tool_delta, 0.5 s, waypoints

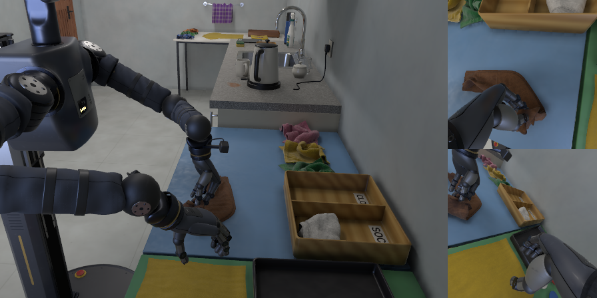R -40 526 594, 8 100 4, 87 -9 49, 56, tips 15 11 124, 21 82 125, 4 82 125, -12 82 121, -27 85 109. L -58 598 880, -36 81 -47, -62 -58 -53, 0, tips 14 -41 124, 22 -54 126, 4 -57 125, -13 -48 122, -28 -50 110. Base. Camera 670, 1 43 90, 100 -2 0

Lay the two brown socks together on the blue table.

R500500500500500500501t500499500i500500500m500499500r500499500l500499500 L495464493477502493500t502482493i498512495m500505498r500500500l500500500 B500500500
